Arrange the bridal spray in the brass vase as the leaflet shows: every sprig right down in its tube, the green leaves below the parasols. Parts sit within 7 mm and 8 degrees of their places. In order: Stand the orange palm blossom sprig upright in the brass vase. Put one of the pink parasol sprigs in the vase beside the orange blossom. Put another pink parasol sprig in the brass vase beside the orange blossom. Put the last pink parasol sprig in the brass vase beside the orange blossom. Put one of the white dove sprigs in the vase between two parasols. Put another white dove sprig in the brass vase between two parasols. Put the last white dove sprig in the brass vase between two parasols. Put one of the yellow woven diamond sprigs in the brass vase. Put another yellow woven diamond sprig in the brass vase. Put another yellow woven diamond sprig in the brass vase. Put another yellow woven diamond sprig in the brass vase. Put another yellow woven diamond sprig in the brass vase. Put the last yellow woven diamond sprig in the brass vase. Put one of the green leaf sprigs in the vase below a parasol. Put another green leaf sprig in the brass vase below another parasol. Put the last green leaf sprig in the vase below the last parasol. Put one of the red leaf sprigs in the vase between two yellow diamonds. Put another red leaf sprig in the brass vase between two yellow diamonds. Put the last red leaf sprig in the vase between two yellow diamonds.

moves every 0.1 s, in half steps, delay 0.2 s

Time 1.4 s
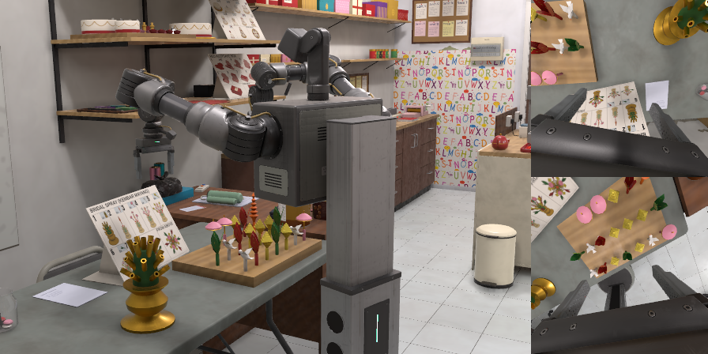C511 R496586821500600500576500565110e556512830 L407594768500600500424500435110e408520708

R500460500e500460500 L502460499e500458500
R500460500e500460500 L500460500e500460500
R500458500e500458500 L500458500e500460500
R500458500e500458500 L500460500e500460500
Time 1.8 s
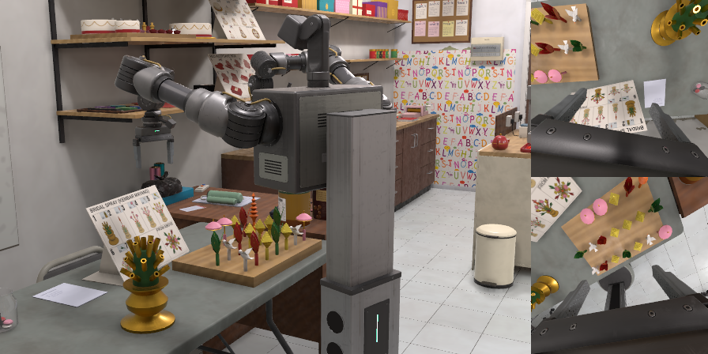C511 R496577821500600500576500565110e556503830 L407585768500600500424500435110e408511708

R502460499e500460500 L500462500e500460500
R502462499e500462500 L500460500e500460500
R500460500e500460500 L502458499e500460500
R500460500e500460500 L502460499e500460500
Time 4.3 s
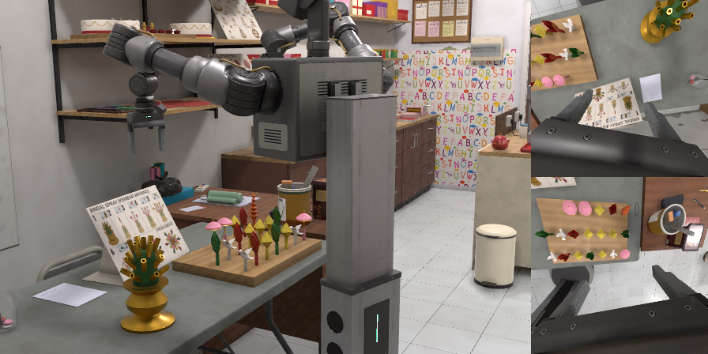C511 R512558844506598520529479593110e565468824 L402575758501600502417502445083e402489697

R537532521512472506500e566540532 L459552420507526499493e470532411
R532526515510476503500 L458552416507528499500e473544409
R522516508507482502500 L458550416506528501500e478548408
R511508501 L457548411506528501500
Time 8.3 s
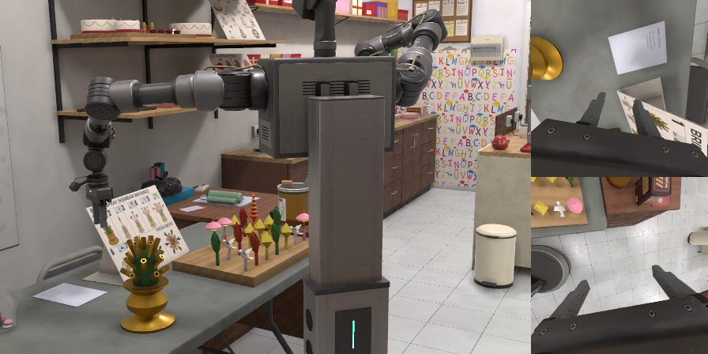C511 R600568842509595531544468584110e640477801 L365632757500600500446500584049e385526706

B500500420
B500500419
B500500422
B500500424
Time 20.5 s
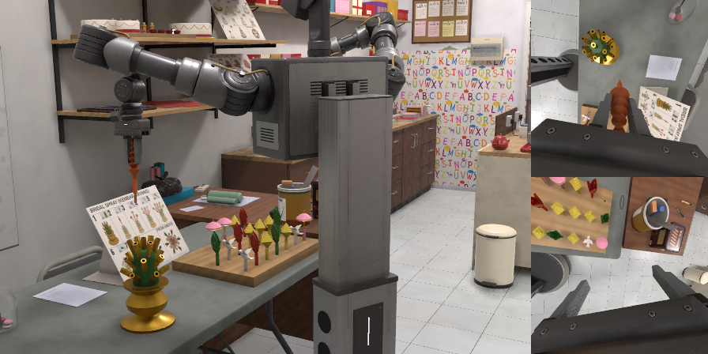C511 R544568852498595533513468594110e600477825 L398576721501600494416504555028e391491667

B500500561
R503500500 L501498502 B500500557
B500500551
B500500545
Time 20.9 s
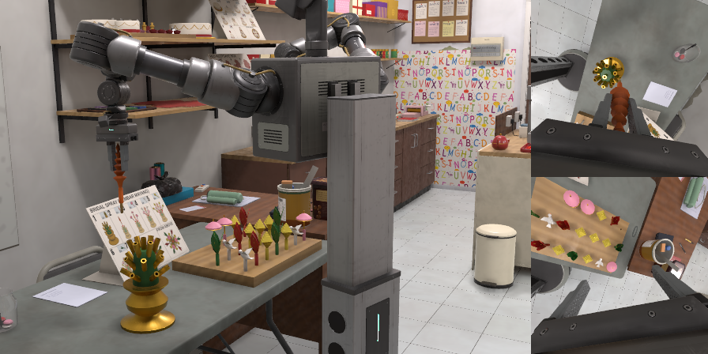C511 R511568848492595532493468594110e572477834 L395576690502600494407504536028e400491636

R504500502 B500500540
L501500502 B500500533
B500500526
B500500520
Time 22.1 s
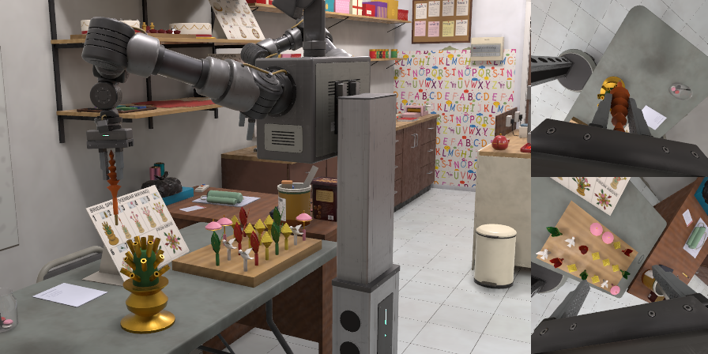C511 R480568838485595529474468591110e542477836 L399576659503600495401504516028e414490607

L518492545500498500500
L526490571501494502500
L533494589501490502500
L538500600504488502500e481478579
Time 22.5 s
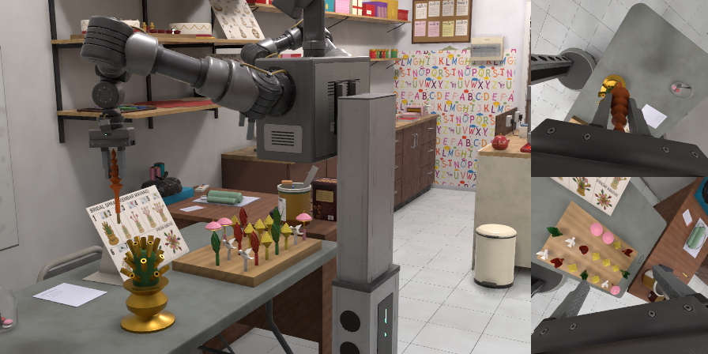C511 R480568837485594529474468591110e542477836 L400576663503600495401504516028e413489611

L537512598507488502500
L526534571507490502500
L515556542507492502500
L505558516
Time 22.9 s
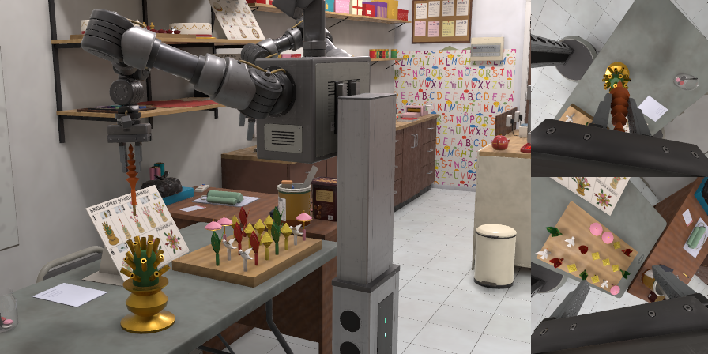C511 R480569838485595529474468591110e542477836 L408576683501600497400502508027e409485628

L501550502503498500500
L500538500
L502528499
L501514502
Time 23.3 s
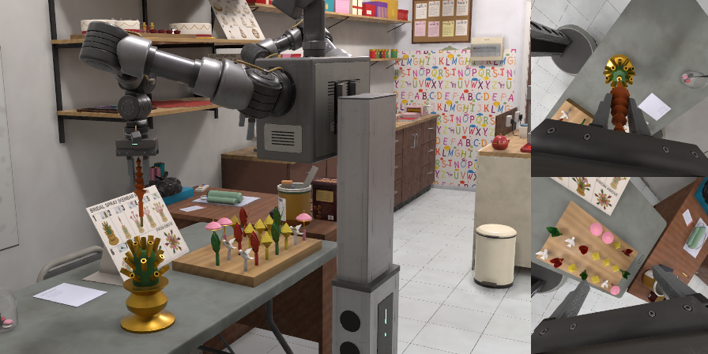C511 R480568838485595529474468591110e542477836 L410587689501600500400501504027e405492634

hold
hold
hold
hold
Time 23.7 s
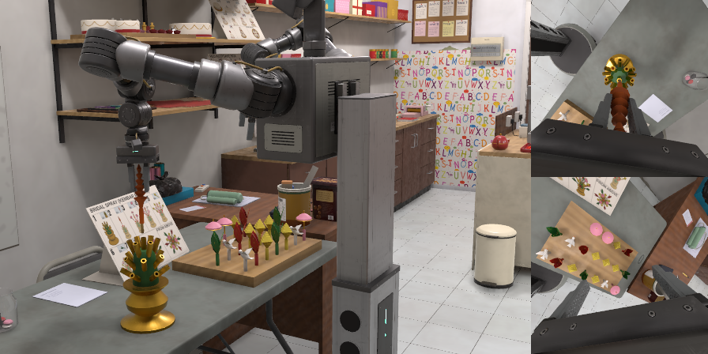C511 R480568838485595529474468591110e542477836 L410591689501600500400501504027e404495634

hold
L501502502
L502504503
L501508504
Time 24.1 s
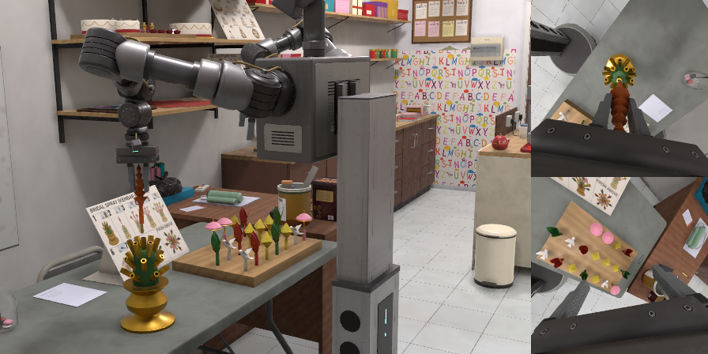C511 R480568838485595529474468591110e542477836 L410591689501600500400501504027e404495634

L501510504
L501512502
L500510500
L500510500e498502501
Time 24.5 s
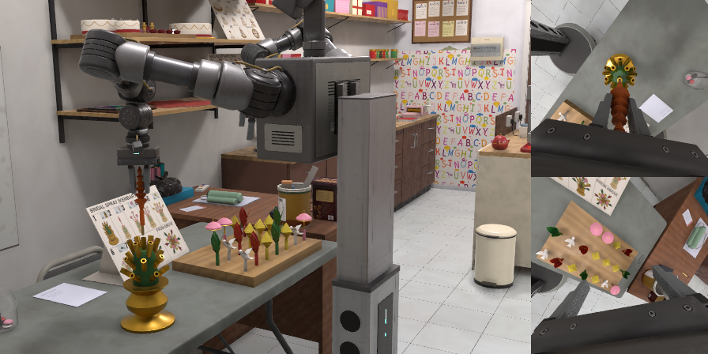C511 R480568838485595529474468591110e542477836 L410593690501600500400501504027e404496635

L502510499e500500503
L502510499
L500510500
L500512500
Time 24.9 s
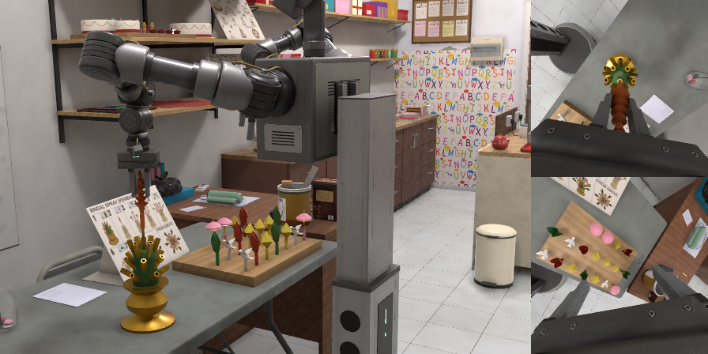C511 R480568838485595529474468591110e542477836 L410595689501600500400501504027e404497636

L500512500
L500510500
L500510500
L500510500
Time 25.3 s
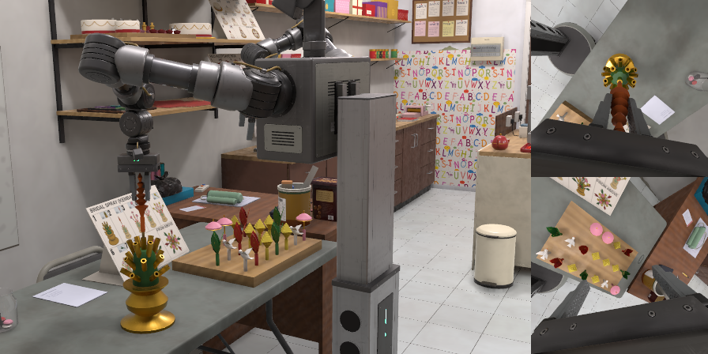C511 R480568838485595529474468591110e542477836 L410597690501600500400501504027e403498637

L502510499
L502512499
L500512500
L500510500
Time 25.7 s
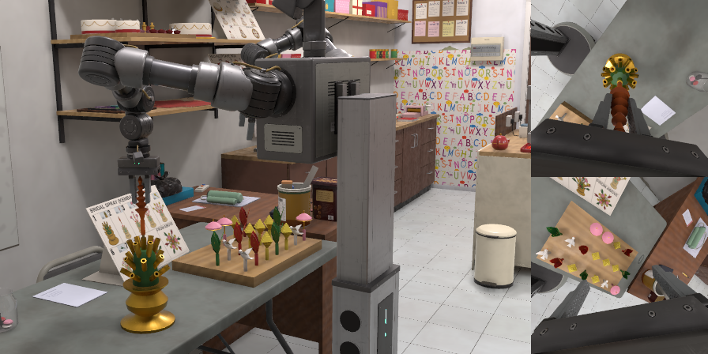C511 R480568838485595529474468591110e542477836 L410600690501600500400501504027e403500637

L500510500
L500508500
hold
hold
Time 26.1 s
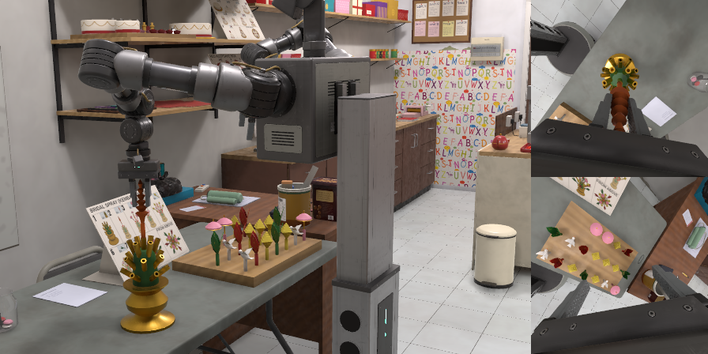C511 R480568838485595529474468591110e542477836 L410602690501600500400501504027e402502638

hold
L500500500
hold
hold
L500500500
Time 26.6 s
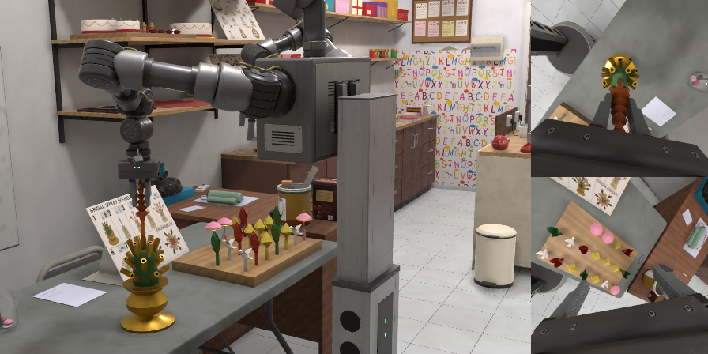C511 R480568838485595529474468591110e542477836 L410602690501600500400501504027e402502638

L500500500500500500514
hold
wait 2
L500496500
L502484499
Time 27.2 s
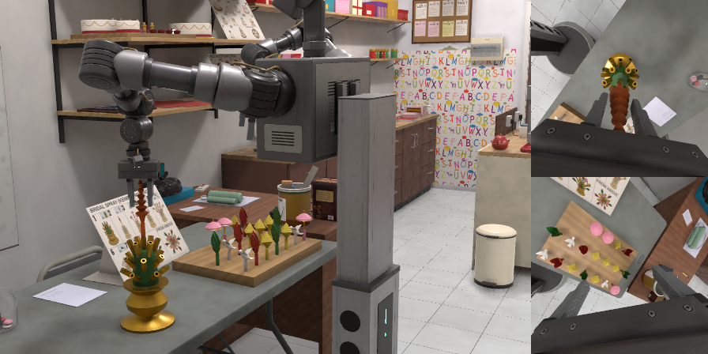C511 R480568838485595529474468591110e542477836 L410602690501600500400501504041e402502638

L500468497
L500448497
R503504498501498502500 L500434500
R511518491504494505500 L500428500
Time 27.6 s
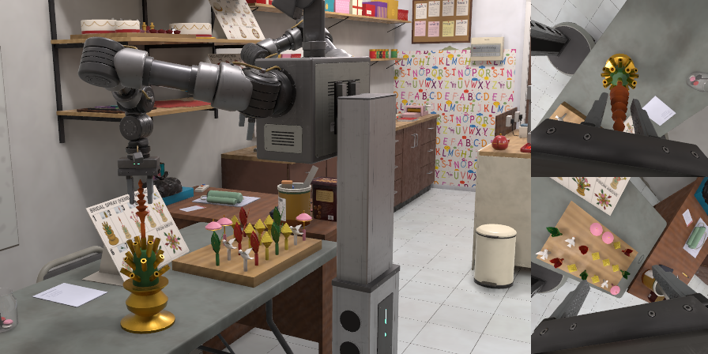C511 R480568838485595529474468591110e542477836 L410599689501600500400501504041e403500637

R520538484509488508493e513530520 L498424501e518448488
R531566481516482513500 L493414501500500503500
R538586480519478518481e509572534 L477414503500500510500
R543594484519474518500e514592537 L447436507503500523500
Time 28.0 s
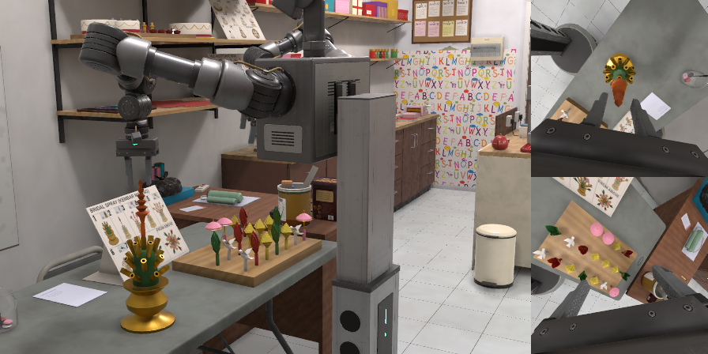C511 R482572836481593531471464589110e544480838 L410584689501600500400501504041e406490633

R545596489518474516493e535618544 L422462511502500532500
R548596500514472512500e577640546 L414480514501500533500
R555594515508474504500e633640535 L421492517501500530500
R566588532498476497500e676608516 L437498514501500524500
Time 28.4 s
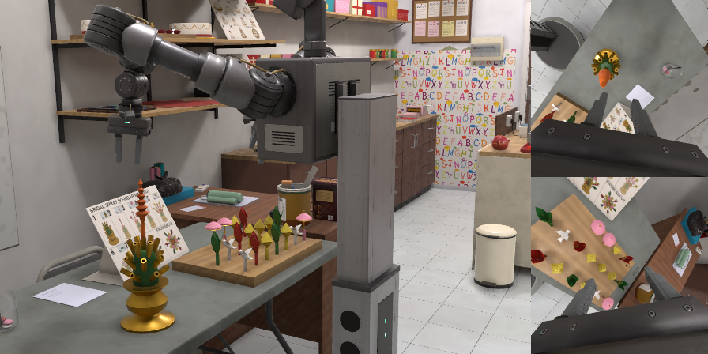C511 R491592832464585539461448576084e547499846 L400570690486599502401486503041e410482632

R573576547488480492500 L457498511499500518500
R575566553479482486500 L477500503
R568556553472484481500
R564552554468488479500
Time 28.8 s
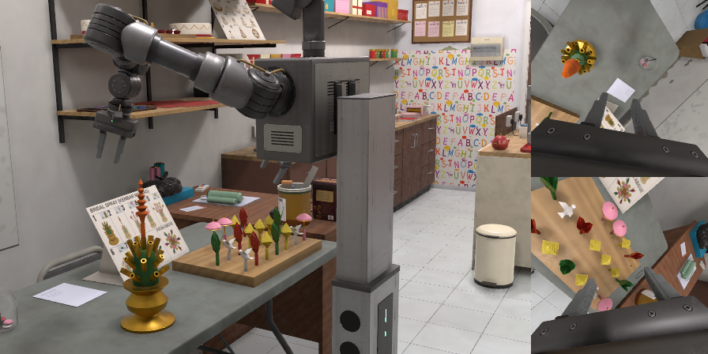C511 R504611838460586532448450569084e578522850 L386569694469595502405469504041e409482635

R561550554467492481500
R565554556465494482500
R566556555466496483500
R560560550472496484500
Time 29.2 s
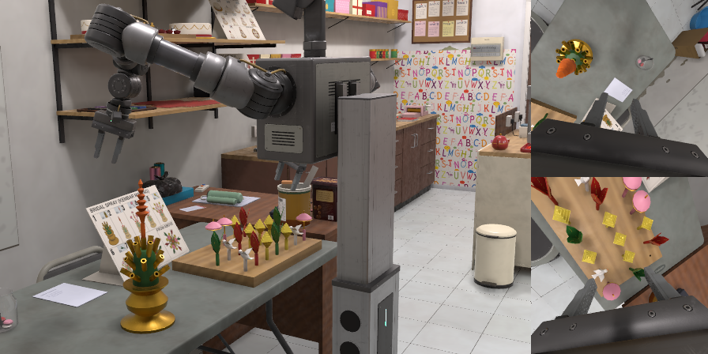C511 R518622849470595509436473572084e592524847 L385569693468595502405468503041e409482636

R548560538477496487500
R529556523484496492500
R513544510
R507524502499498498500
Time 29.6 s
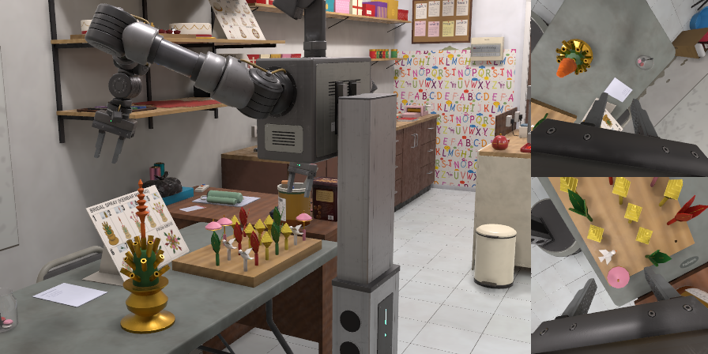C511 R531635859481597487432497573084e588528848 L386569694468595502405468503041e409482636

hold
hold
hold
R504520499500502500500
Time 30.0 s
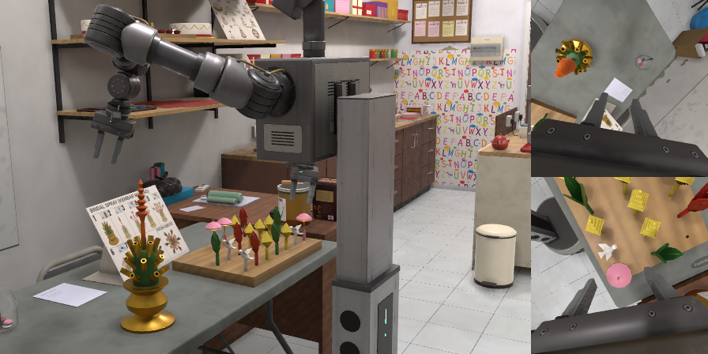C511 R533641861483597483431500572084e584530848 L385569694468595502405468503041e409482636

R508544501
R510566500498502501500
R507574499
R507566499
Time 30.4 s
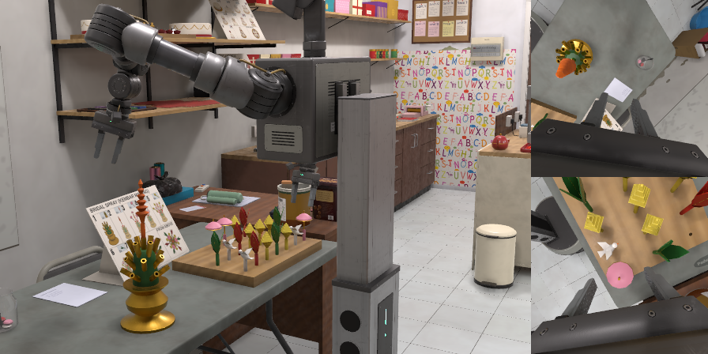C511 R534645861483597483431500573084e583533848 L385569694468595502405468503041e409482636

R502548499
R500532500
R502522499
R500514497
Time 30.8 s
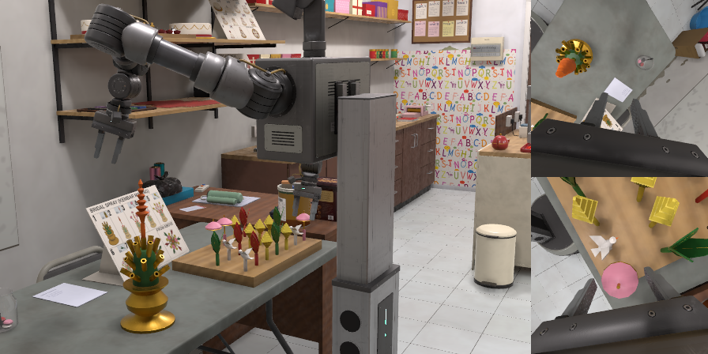C511 R535659861482597482432500573084e578541848 L385569694468595502405468503041e409482636

hold
R500500500
R501498502500502500460
R500498500500502500460
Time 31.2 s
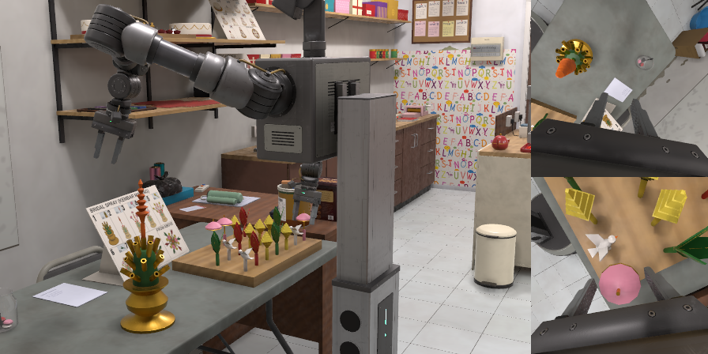C511 R535662860482597483432500573084e576543847 L385569694468595502405468503041e409482636

R500500500500500500460
R500500500500500500460
R500500500500500500490
R500500500500500500490
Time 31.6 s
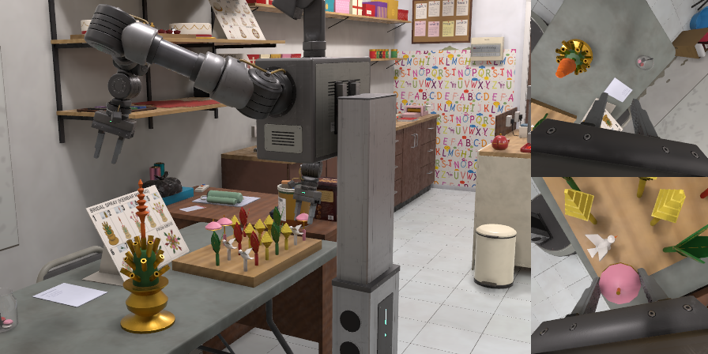C511 R535662861482597483432500573063e577543847 L385569694468595502405468503041e409482636

R500500500500500500490
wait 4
R500484500
R500464500
R500440500
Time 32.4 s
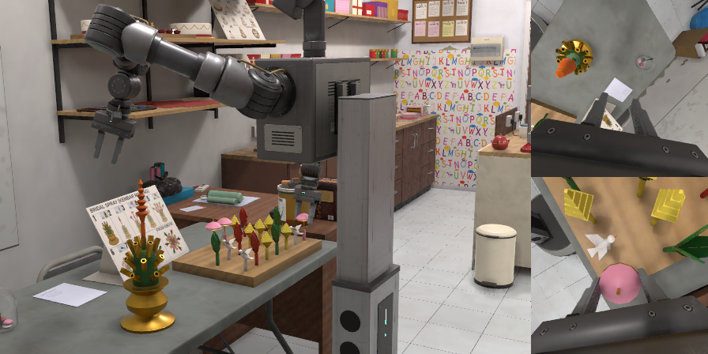C511 R535662861482597483432500573062e577543847 L385569694468595502405468503041e409482636

R499422498
R489404496499506498500
R476396496498512497500e527448502
R459396494495520497500e508450504
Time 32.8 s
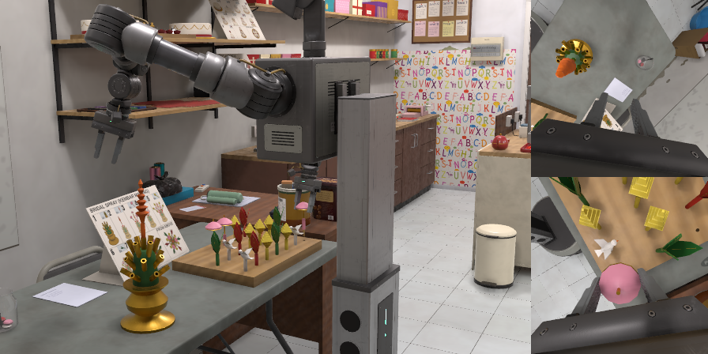C511 R535648861481597483433500574062e583536848 L385569694468595502405468503041e409482636

R447402491493524495500e495462504
R436412487493528495500e482472507
R425416483492530496500
R420420477491530495500
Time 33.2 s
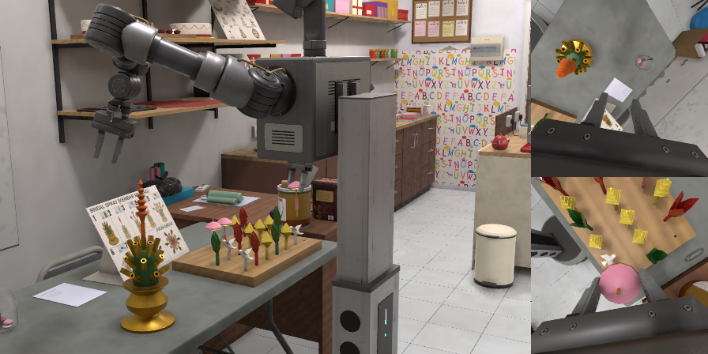C511 R526627859481597483445504583062e586526848 L385569694468595502405468503041e409482636

R418426471491528495500
R421434468491524495500
R428442468492520496500
R442452469492516496500
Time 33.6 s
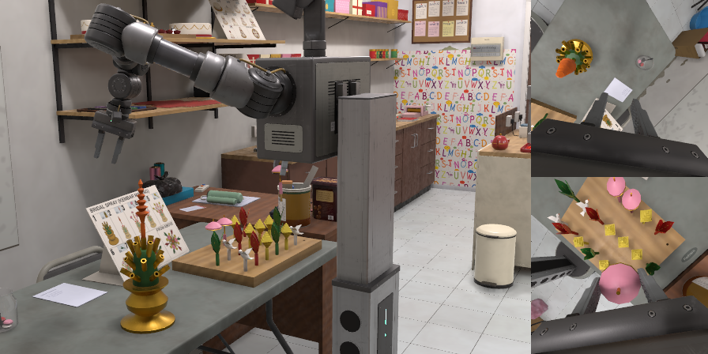C511 R509610854481596482464510593062e579521850 L385569694468595502405468503041e409482636

R457464475493512495500
R476480486
hold
hold
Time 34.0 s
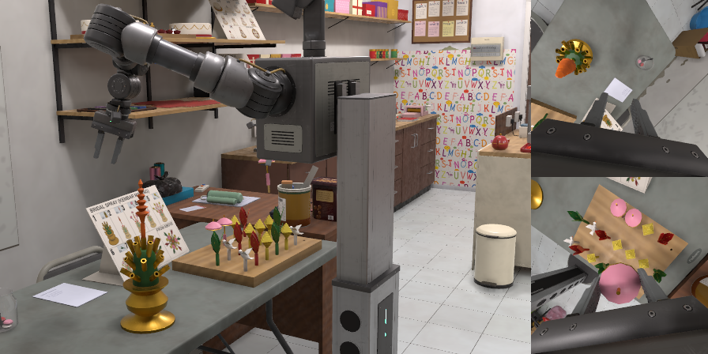C511 R498601849482596479474516595062e569518851 L385569694468595502405468503041e409482636

hold
hold
hold
B500500504
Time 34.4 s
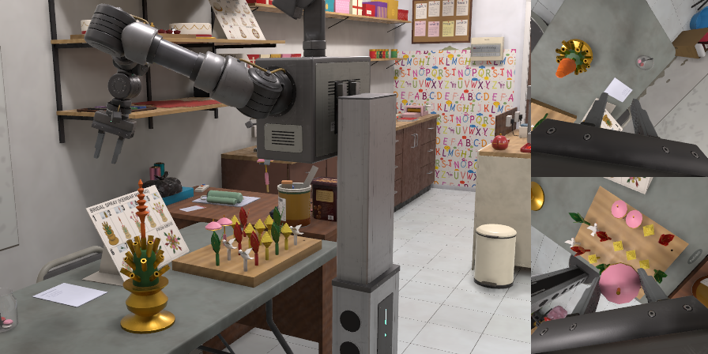C511 R498601848482596479474516595062e568517851 L385569694468595502405468503041e409482636

B500500512
B500500521
B500500528
R498498497 L499500496 B500500536
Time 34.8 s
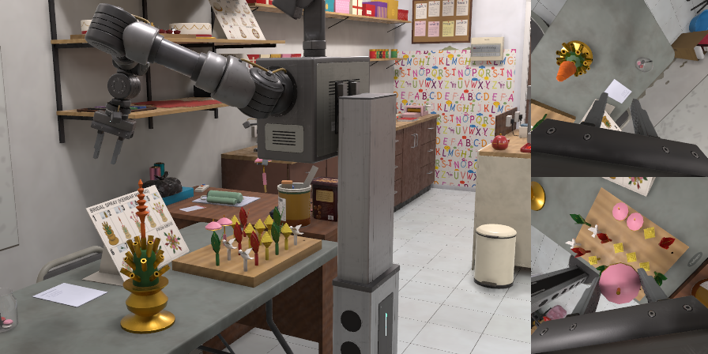C511 R494601848482596478472516595062e565517851 L385569690468595501405468501041e410482634

L499500496500498500500 B500500544
B500500551
R499500498 L500500497 B500500557
B500500561
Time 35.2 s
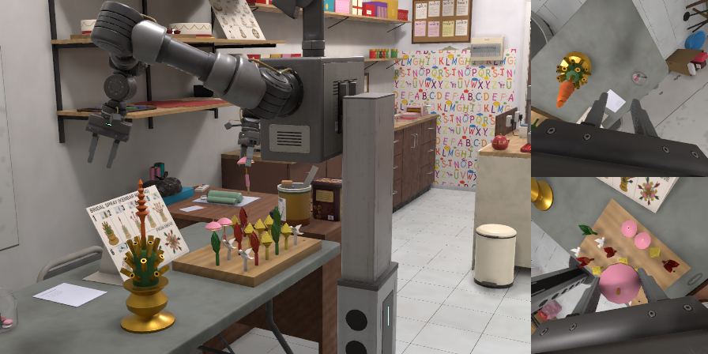C511 R476601840485596476461516591062e548517852 L387569671468595497406468489041e417482620

B500500567
R500498497 B500500572
Re500494500 B500500575
L502500496 B500500578
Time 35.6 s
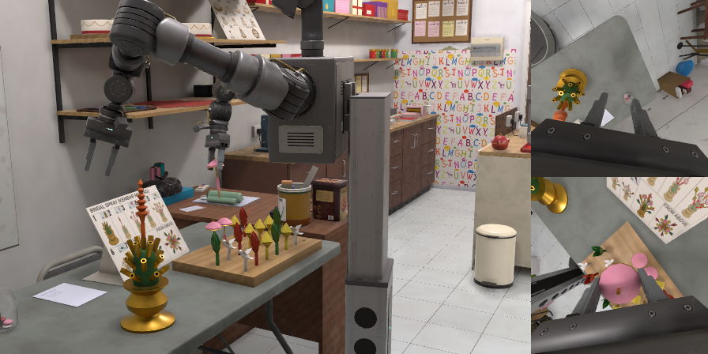C511 R448601824490596474444517581062e518517850 L394569640469595491410468471041e433482597

B500500580
B500500581
R500500500 B500500582
B500500582
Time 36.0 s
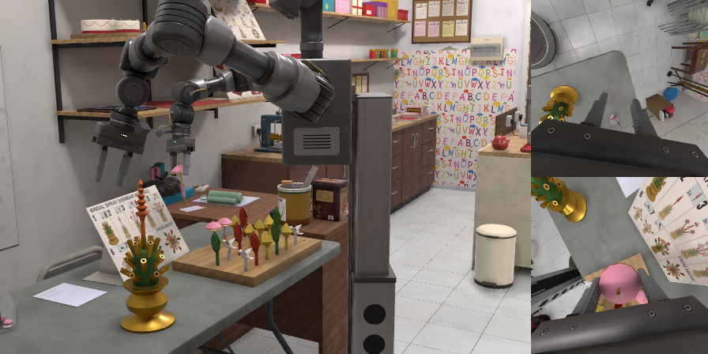C511 R419601796497596472426517566062e481517839 L411569605472595484419468450041e459482573

B500500580
B500500578
B500500574
L501500502 B500500570
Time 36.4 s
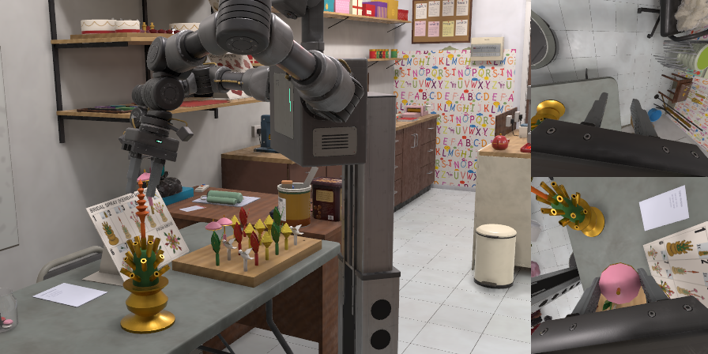C511 R397601762504596472412517545062e447517818 L436569574477595478434468432041e491482555

B500500565
L500498503 B500500560
B500500555
R501500502 B500500548
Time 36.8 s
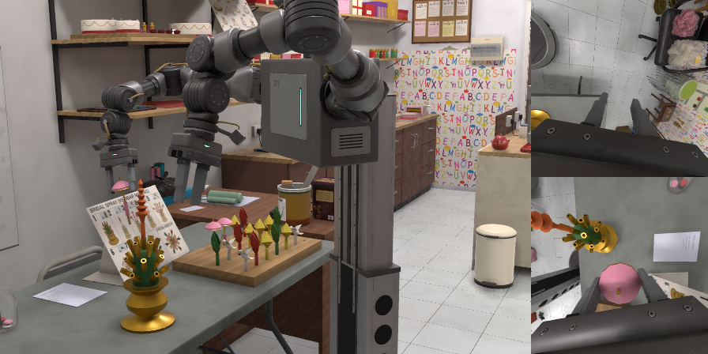C511 R386601729509596474405516526062e421517794 L464569554482595473450468420041e522482546

L498500501 B500500542
R500500503 B500500534
B500500526
R501500504 B500500518
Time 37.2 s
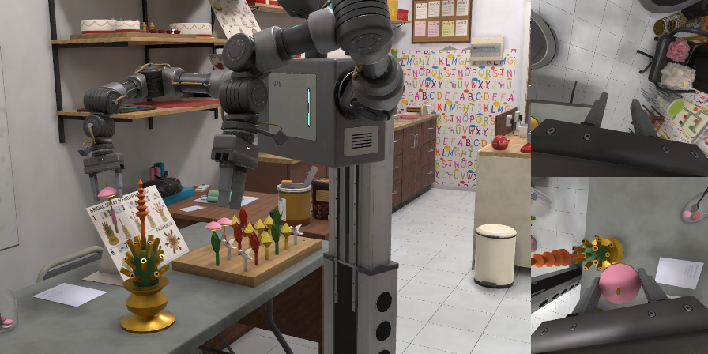C511 R382601706513596475402516512062e407517774 L484569544486595471462468413041e544482545

B500500510
R500500503 L497498502
hold
L498500501
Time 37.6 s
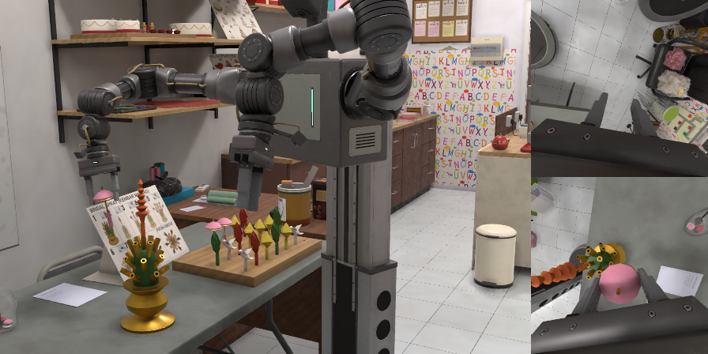C511 R382601699514596476402516507062e403517766 L491569541488595470466468412041e553482545

hold
R500498500
hold
hold
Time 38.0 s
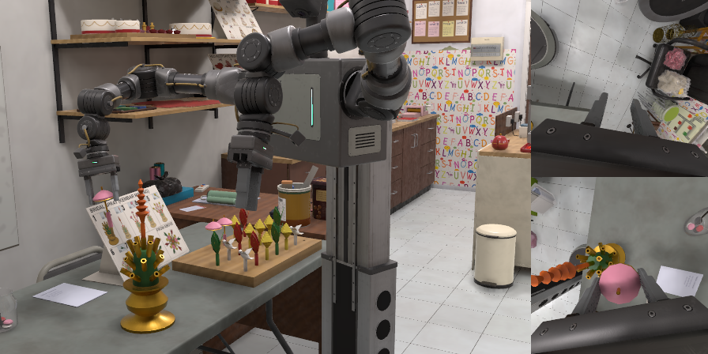C511 R382601699514596476402516507062e403517766 L490569542488595470466468412041e553482545

hold
R500482490501504494500
R500462474501508489500
R505444452505506483500
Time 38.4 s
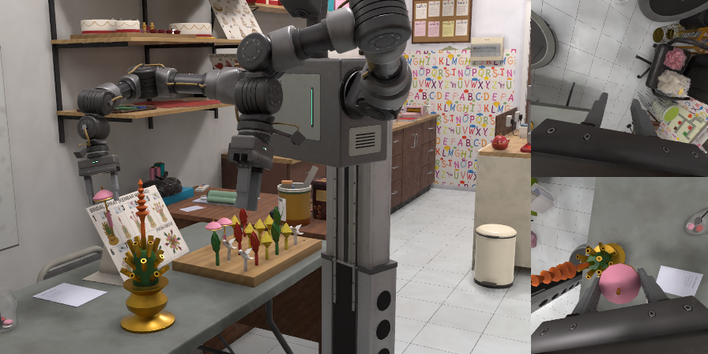C511 R382601699515596476402517508062e403517766 L490569542488595470466468412041e553482545

R513440436505502478500e483456414
R520468438507498477500e484464413
R524504453508496481500
R525532477506498488500
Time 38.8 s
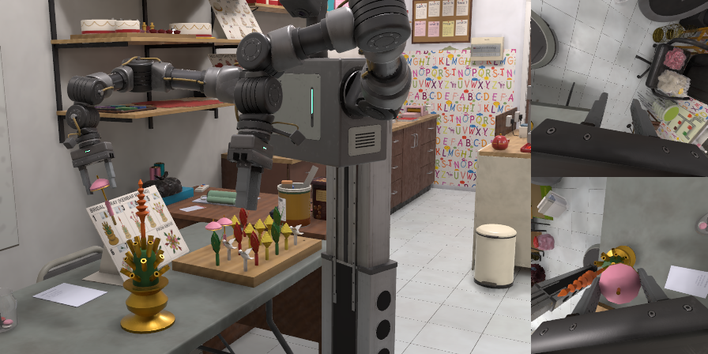C511 R383590689526594478405529512062e400511755 L490569542488595470466468412041e552482545

R520540497
R515536506
R512526506
R507514502
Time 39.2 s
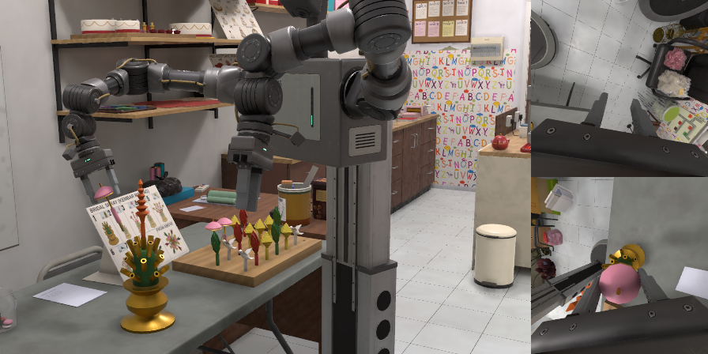C511 R388596684534592482408536512062e398512746 L490569541488595470466468412041e552482545

hold
hold
hold
hold
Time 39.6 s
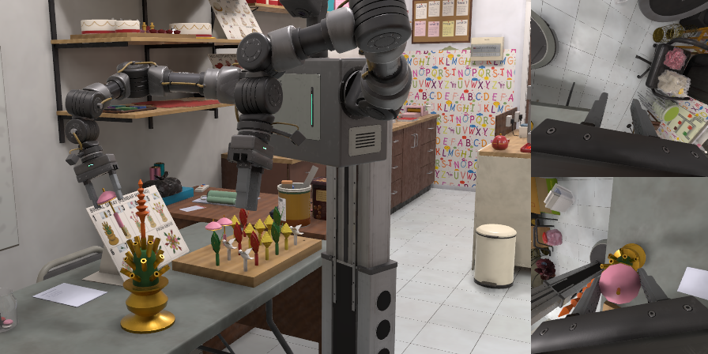C511 R389599685534592481407536512062e398514747 L490569541488595470466468412041e552482545

R501502502
R502506503
R504508502
R503508500
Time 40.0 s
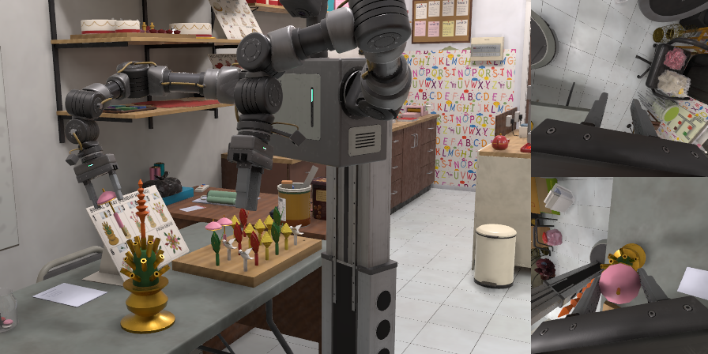C511 R389599685534592481407536512062e398514747 L490569542488595470466468412041e552482545

R504510499
R506510501
R504510502
R504510502
